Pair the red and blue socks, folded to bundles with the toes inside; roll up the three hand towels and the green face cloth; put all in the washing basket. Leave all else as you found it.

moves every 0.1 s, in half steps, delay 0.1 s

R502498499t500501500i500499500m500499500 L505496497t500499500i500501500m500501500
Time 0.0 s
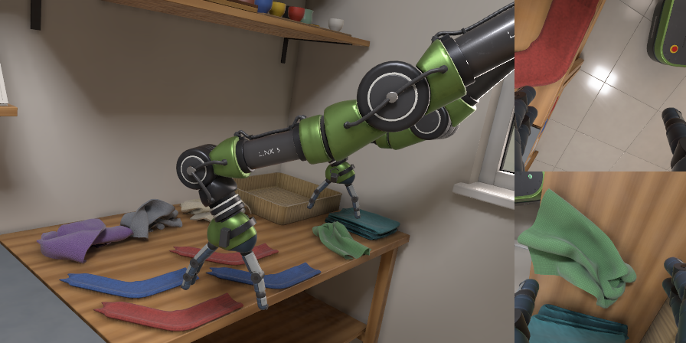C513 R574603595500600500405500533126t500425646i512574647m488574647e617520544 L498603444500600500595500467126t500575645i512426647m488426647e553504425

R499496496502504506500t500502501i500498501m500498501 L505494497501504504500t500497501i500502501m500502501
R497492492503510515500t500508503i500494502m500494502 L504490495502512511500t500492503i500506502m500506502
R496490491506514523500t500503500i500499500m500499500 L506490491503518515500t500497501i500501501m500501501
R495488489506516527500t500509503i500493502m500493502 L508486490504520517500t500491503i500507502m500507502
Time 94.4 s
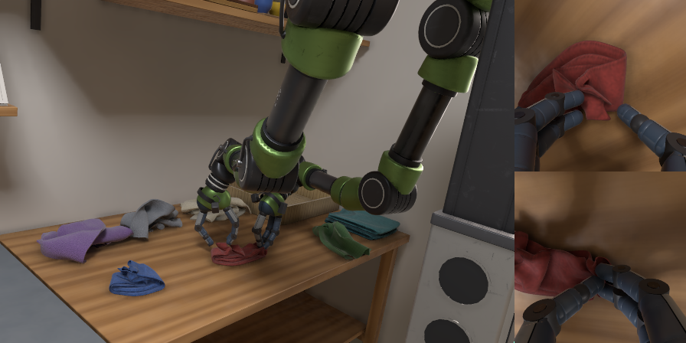C513 R519624558486598485566520573000t500496644i512504647m488503647e584562507 L490619544525597501403525495034t500526645i512475646m488475646e511545461

L501512498
hold
hold
hold
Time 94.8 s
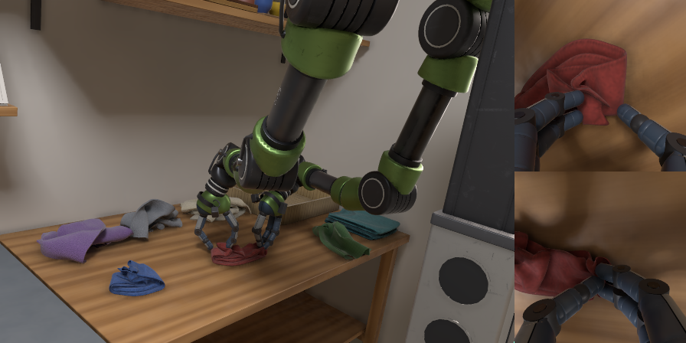C513 R519624558486598485566520573000t500496644i512504647m488503647e584562507 L490622545525597501403525495034t500526645i512475646m488475646e511544462

hold
L502498497t500499500
L504500498t500494498i500504499m500504499
L507500497t500497500i500502500m500503500
L507498497t500496500i500504500m500504500
L507498497t500497501i500503501m500503501
L507498497t500496501i500504501m500504501
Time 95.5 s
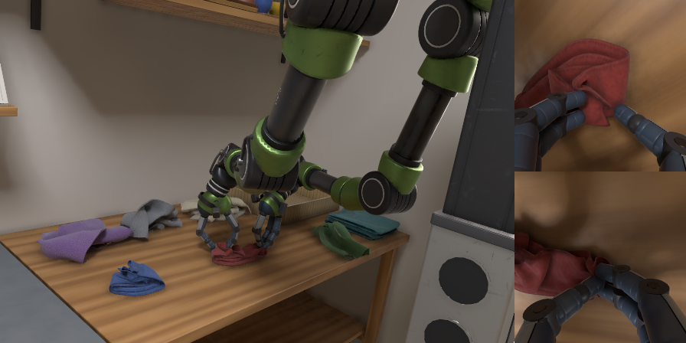C513 R519624558486598485566520573000t500496644i512504647m488503647e584562507 L491622545525597501403525495028t500523645i512478646m488478646e511545462

L507498497t500496500i500504500m500504500
L507498497t500495500i500505500m500505500
L507498497t500495500i500505500m500506500
L507500497t500495500i500505500
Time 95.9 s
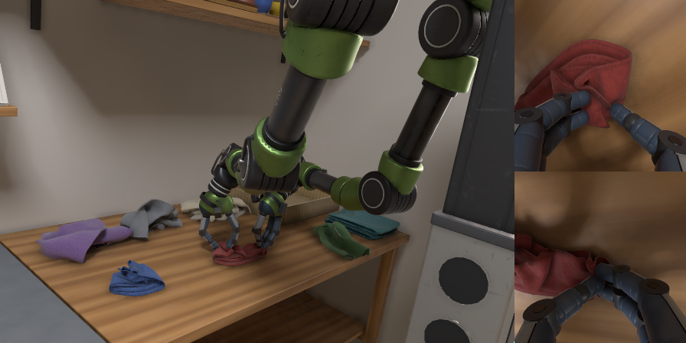C513 R519624558486598485566520573000t500496644i512504647m488503647e584562507 L492622545525597501403525495019t500518646i512482647m488482647e512545462

L507498497t500495500i500505500m500505500
L507498497t500495498i500504499m500504499
L507498497t500485493i500511495m500512495
L507500497t500477488i500518492m500519492
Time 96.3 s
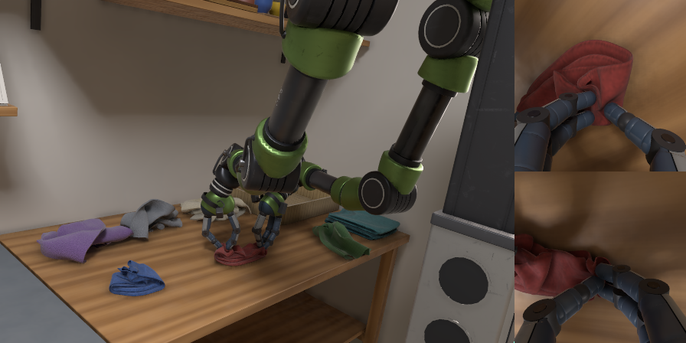C513 R519624558486598485566520573000t500496644i512504647m488503647e584562507 L493622545525597501403525495007t500512645i512488647m488488647e512545462

Lt500479488i500518492m500518492
Li500516493
L501498498
hold
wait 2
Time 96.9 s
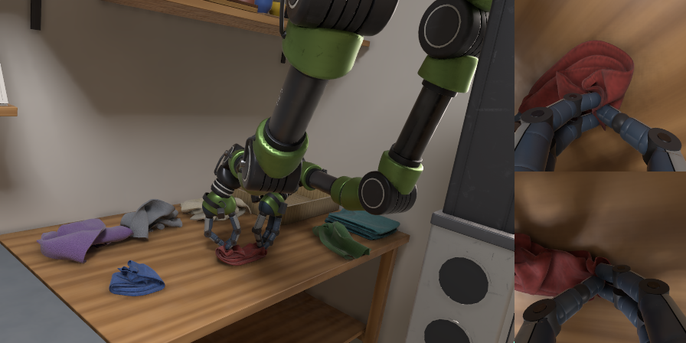C513 R519624558486598485566520573000t500496644i512503647m488503647e584562507 L494622545525597501403525495000t500505642i512492645m488494645e513545462

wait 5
R501496498497500505500 L507490497500496496500
R502494501492500509500 L515482498500494493500
R503494502488500511500 L520476499501492491500
R503494502488500511500 L522476500502492489500
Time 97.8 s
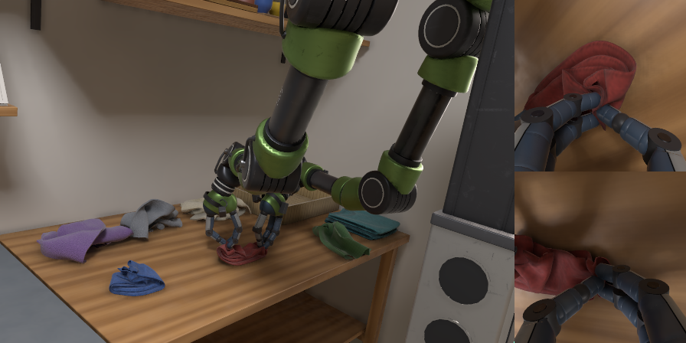C513 R519624559483597482565525572000t500496644i512503647m488503647e584562507 L495621545527596502404527493000t500505642i512492645m488494645e513545461

R503494502489500510500 L522486500502490489500
R503494499491500506500 L523494501501490487500
R501496498494500506500 L523502501501488487500t500482490
R503498499495500504500 L523506501501488487500
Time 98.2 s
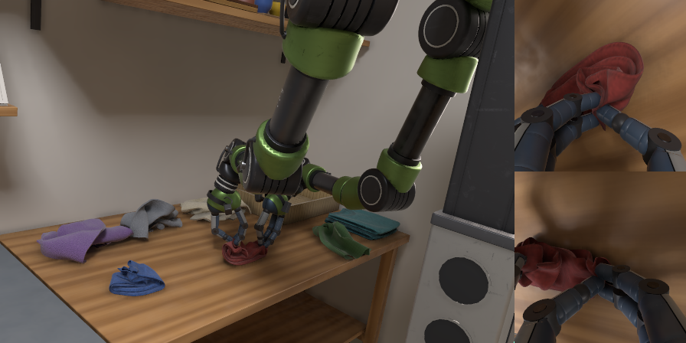C513 R520623559478595476563532570000t500496644i512503647m488503647e584561510 L499619545532595504406532488000t500505642i512492645m488494645e513546461

R503496499494500506500 L523508501502488489500
R501496498494500506500 L521508501502490489500t500484492i500514494m500513494
L516504501t500489495i500510496m500510496
L510502499500496496500t500491496i500509497m500508497
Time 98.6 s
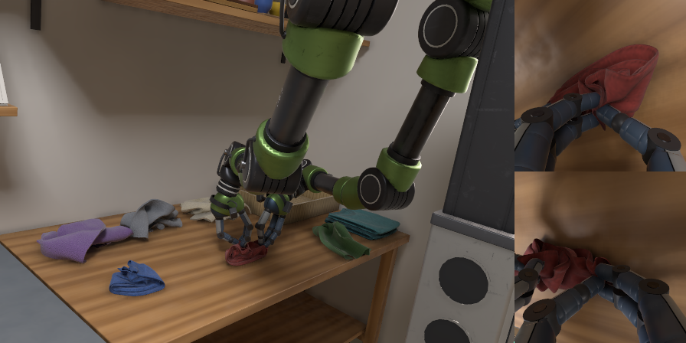C513 R520623559475593473562537569000t500496644i512503647m488503647e584561511 L503620546539592508410540482000t500505642i512492645m488493645e513545461

Lt500494498i500506498m500505498
L504498498t500503501i500499500m500498500
Lt500509502i500495501m500494501
L504498498t500510502i500495501m500493501
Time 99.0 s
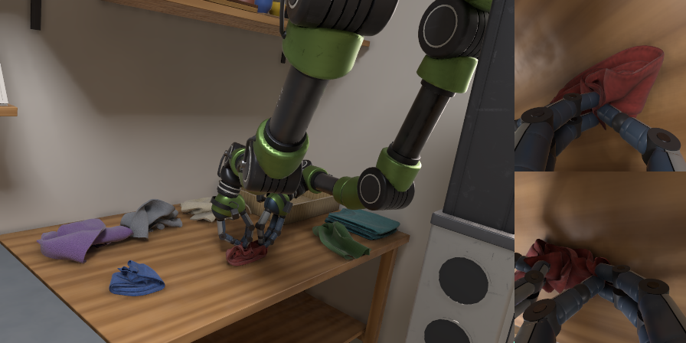C513 R520623559475593472562537569000t500496644i512503647m488503647e584561511 L504620546540591508411541481000t500507643i512491646m488492645e513545461

Lt500508502i500496501
Lt500505501i500496501m500496501
Li500497500
Lt500503500i500496500m500497500
L501496498m500497500
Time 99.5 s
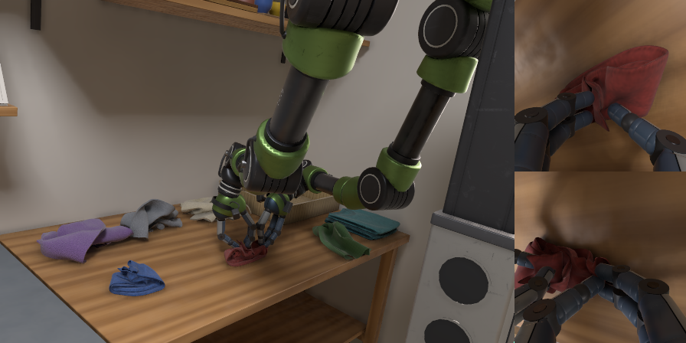C513 R520622559475593472562537569000t500496644i512503647m488503647e584561511 L505620546540591508411541481014t500517645i512485647m488485647e513545461

L499494497
L498482496
L494470494
L488460492
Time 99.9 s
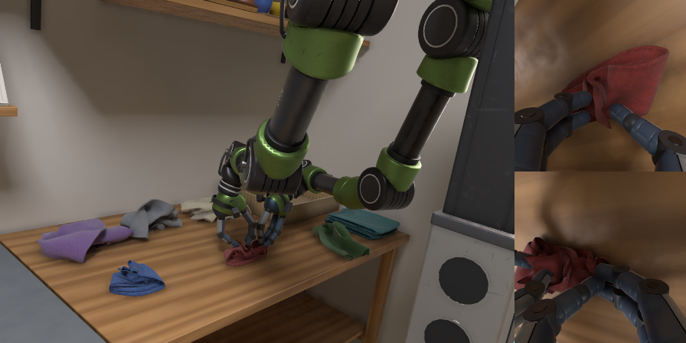C513 R520623559475593472562537569000t500496644i512503647m488503647e584561511 L504619546540591508411541481018t500518645i512483647m488483647e513545461

L483458489t500502500i500498500m500498500
L468462475498496506500
L453470463498492511500t500504500i500496500m500496500
L439476451498488515500
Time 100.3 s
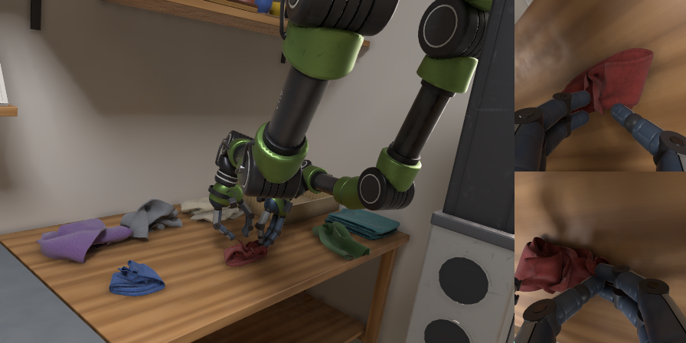C513 R520623559475593472562538569000t500496644i512503647m488503647e584561511 L500612544538592509410539479022t500520645i512481647m488481647e512547459

L432480447496486517500t500504500i500496500m500496500
L431482444494486517500t500503500i500497500m500497500
L436482447495488516500
L454486464495492511500
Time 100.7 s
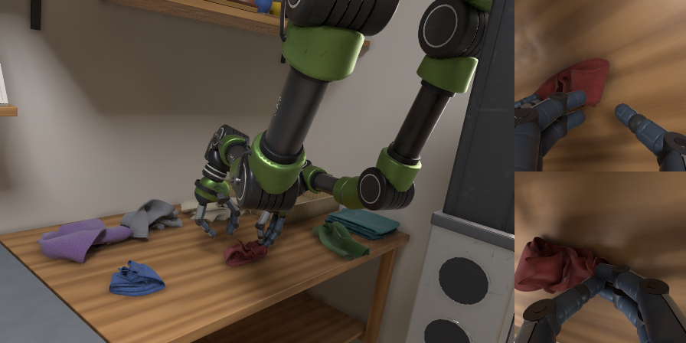C513 R520622559475593472562537569000t500496644i512503647m488503647e584561511 L488609535528595509409530471030t500524645i512477647m488477647e511551452

hold
R501498498
hold
hold
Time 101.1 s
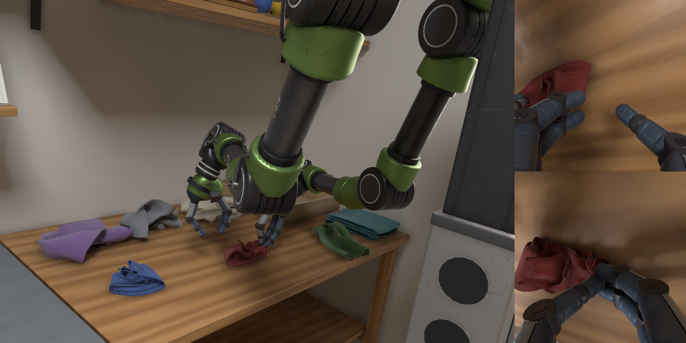C513 R520622559475593472562537569000t500496644i512503647m488503647e584561511 L484608532525597508409526469031t500525645i512477647m488477647e510552450

hold
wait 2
L506504502502498497500t500498499i500502499m500502499
L515508507504496493500t500493498i500506498m500506498
L519510512505494492500t500496500i500505500m500505500
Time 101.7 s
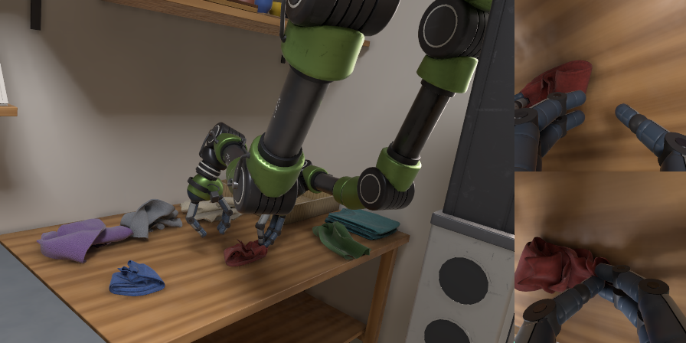C513 R520622559475593472562537569000t500496644i512503647m488503647e584561511 L485608532525596509409527468029t500524645i512477646m488477646e510552450

L520510513504494490500t500497501
L520512513504494490500t500498501i500503501m500503501
L519512512504494490500t500496500i500504500m500504500
L520514510504494490500t500495500i500505500m500505500
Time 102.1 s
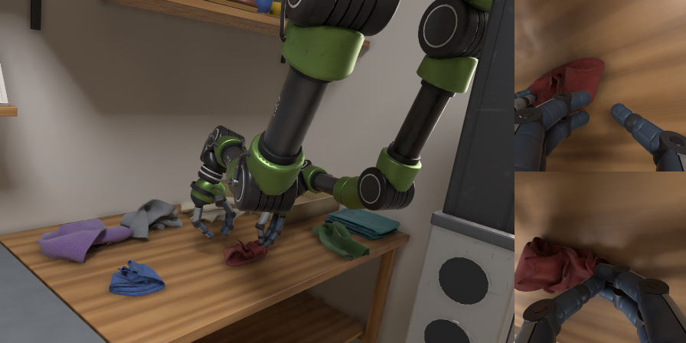C513 R520622559475593472562537569000t500496644i512503647m488503647e584561511 L488610535530595512412533466020t500519645i512482647m488482647e510552451

L521514511503494492500t500496500i500505500m500505500
L523516512503496495500t500499500i500501500m500502500
L525518513t500493497i500506498m500506498
L525518513t500497500i500502500m500502500
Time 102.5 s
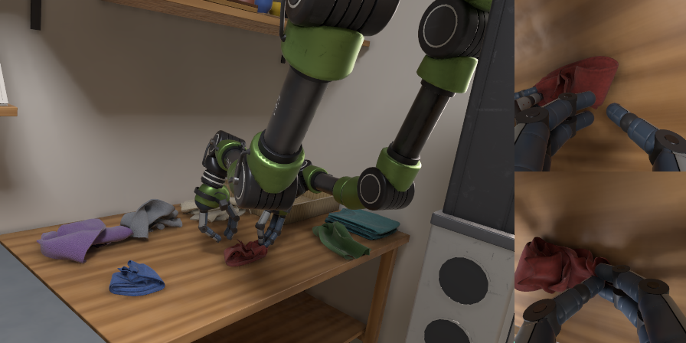C513 R520622559475593472562537569000t500496644i512503647m488503647e584561511 L492613538534593514414537464011t500515645i512487646m488487647e510551452

L526520512t500497499i500503499m500503499
L527520513t500492497i500507498m500507498
L527520513t500501500i500501500m500501500
L527514513t500495498i500504498m500504498
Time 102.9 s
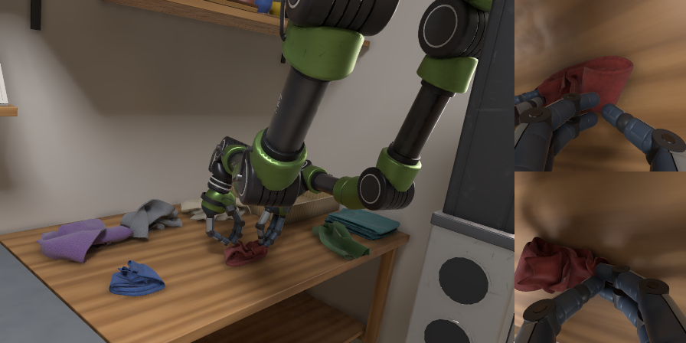C513 R520622559475593472562537569000t500496644i512503647m488503647e584561511 L497617541534593515415537464000t500508643i512492645m488492645e512550454

L529508514t500503503i500497502m500497502
L530504517t500499500i500501500m500501500
L530504517t500495498i500505499m500505499
L530504517t500502501i500499501m500498501
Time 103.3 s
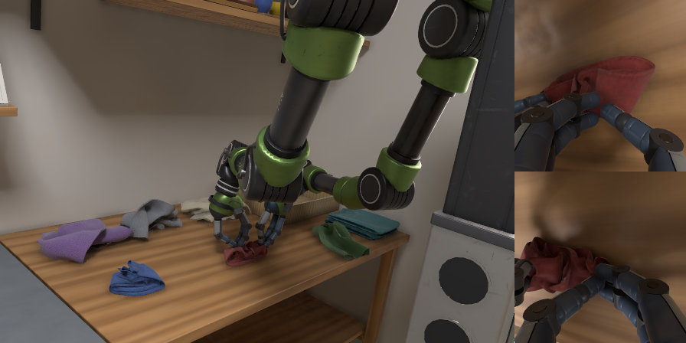C513 R520622559475593472562537569000t500496644i512503647m488503647e584561511 L501619543534593515415537464000t500509644i512491646m488492646e513548457

L528504516
L520500510i500496502
L511496505
L501482498
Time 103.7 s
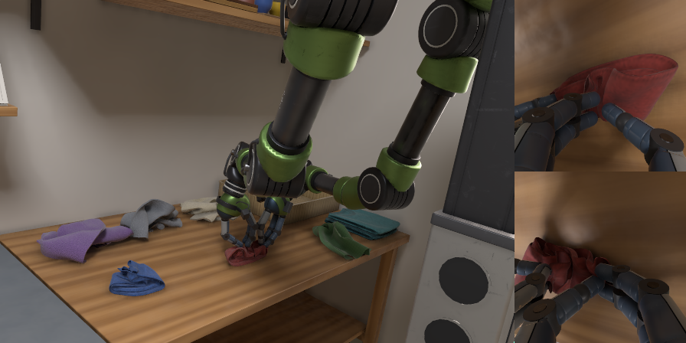C513 R520622559475593472562537569000t500496644i512503647m488503647e584561511 L505620546534593515415537464002t500510645i512491646m488491646e515547460

L494468494
L486456489
L480454483t500505500i500495500m500496500
L464460467497502505500t500506500i500494500m500494500
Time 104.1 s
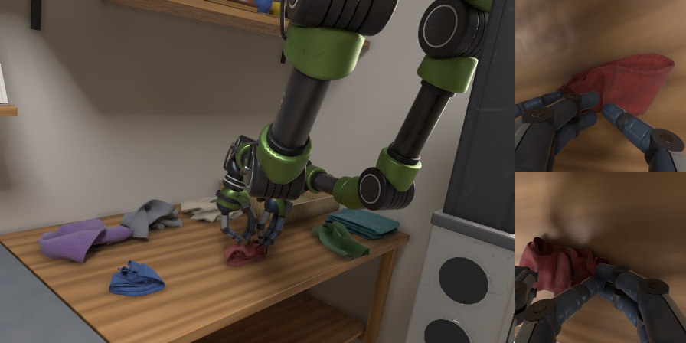C513 R520622559475593472562537569000t500496644i512503647m488503647e584561511 L504614546534593515415537464004t500511645i512490647m488490647e515547459

L449470453495504511500t500504500i500496500m500496500
L434480439494504517500t500508500i500491500m500492500
L429484433494504517500t500504500i500495500m500496500
L425486431493504519500t500511500i500489500m500489500
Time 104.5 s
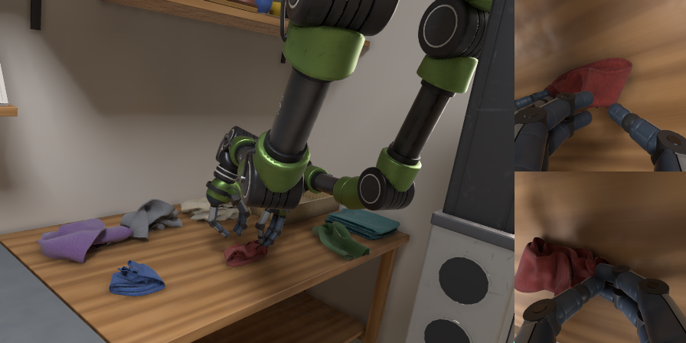C513 R520622559475593472562538569000t500496644i512503647m488503647e584561511 L495609538528595512412530464018t500519645i512483647m488483647e513551454

L425486431493504519500t500504500i500496500m500496500
L425486431493506519500t500510500i500490500m500489500
L425486431493506519500t500503500i500496500m500496500
L427486429493504519500t500511500i500489500m500489500
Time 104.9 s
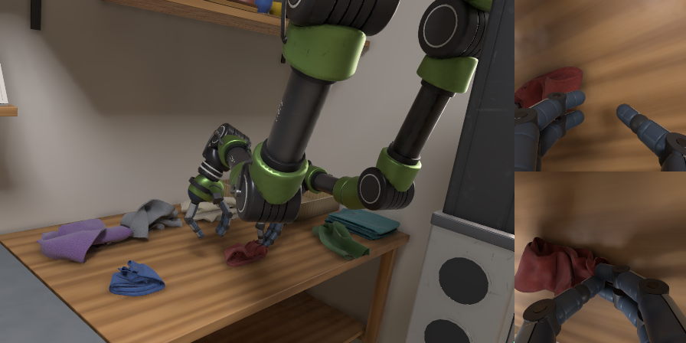C513 R520622559475593472562538569000t500496644i512503647m488503647e584561511 L482607526517598507408519466036t500527645i512474647m488474647e512555446

L430486434494504517500t500511500i500489500m500489500
L450490452494502513500t500509500
hold
hold
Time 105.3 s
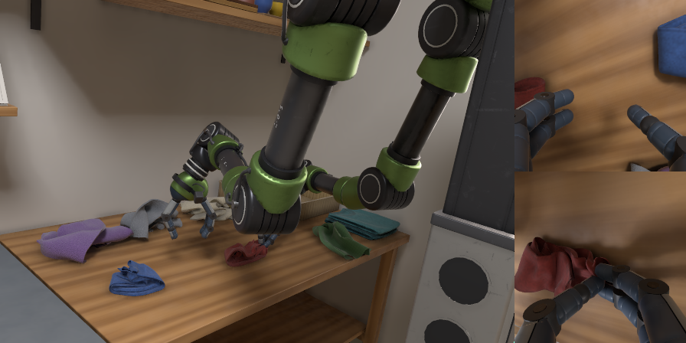C513 R520622559475593472562537569000t500496644i512503647m488503647e584561511 L471605516509600504406509467057t500538645i512464647m488464647e511558439

hold
hold
hold
hold
R495484492507500493500
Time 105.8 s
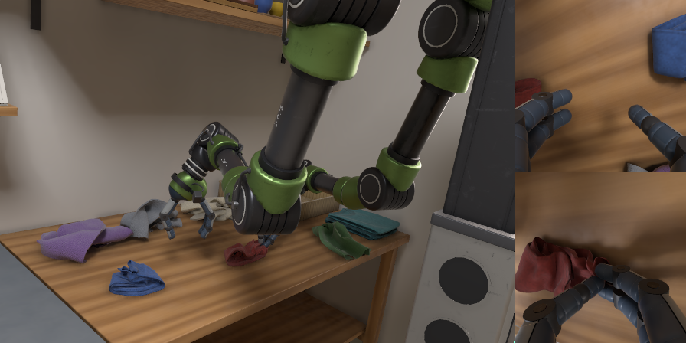C513 R520622559475593472562537569000t500496644i512503647m488503647e584561511 L471605516508600503406508467059t500538645i512463647m488463647e511558439

R490472486516500486500
R484462480521500482500
R480462475522500481500
R473462471522500481500
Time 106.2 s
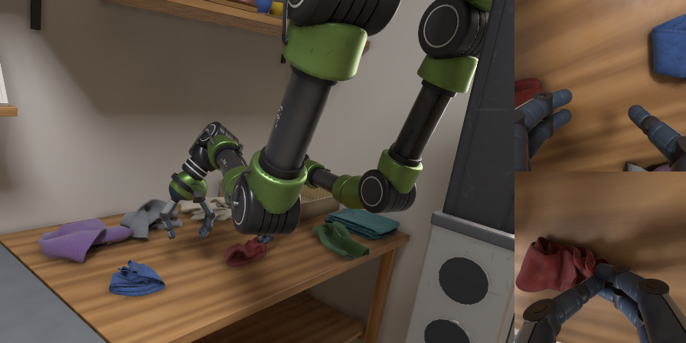C513 R519619558481596479564529571000t500496644i512503647m488503647e584562508 L471605516508600503406508467059t500538645i512463647m488463647e511558439

R468464465523500479500
R464468460524500477500
R460474458527500477500
R459484457526502478500
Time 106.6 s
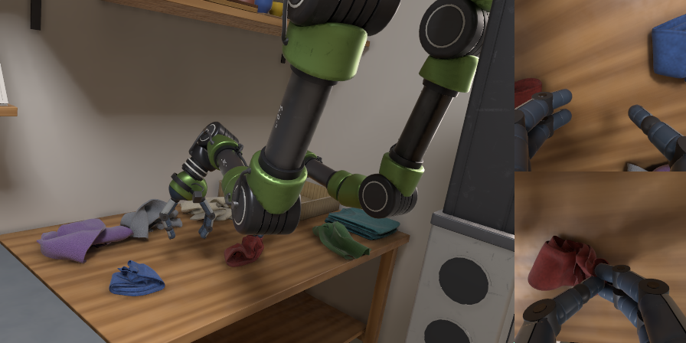C513 R514613553493599492567510574000t500496644i512503647m488503647e584563503 L471605516508600503406508467059t500538645i512463647m488463647e511558439

R459494457526504478500
R459504457526506478500
R460510458526506478500
R466514464524504482500
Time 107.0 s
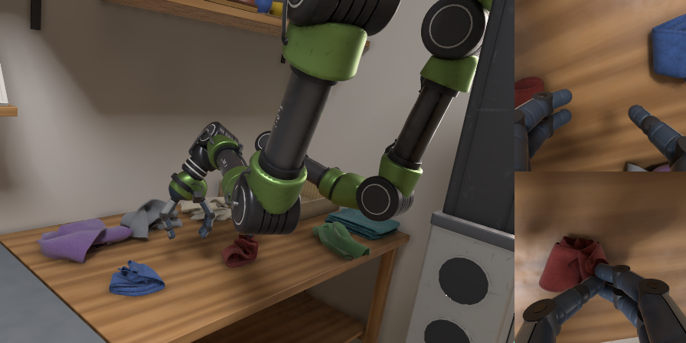C513 R507612546507599508568489572000t500496644i512503647m488503647e581563500 L471605516508600503406508467059t500538645i512463647m488463647e511558439

R472516470519504486500
R477518476516504489500
R481520478516504489500
R482520479515504488500
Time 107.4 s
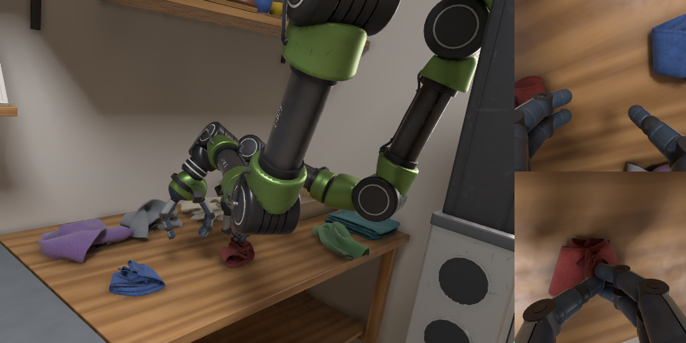C513 R502615541518596520568473568000t500496644i512503647m488503647e578562498 L470605516508600503406508467059t500538645i512463647m488463647e511558439

R482518479515504488500
R488512485510502492500
hold
R498502496
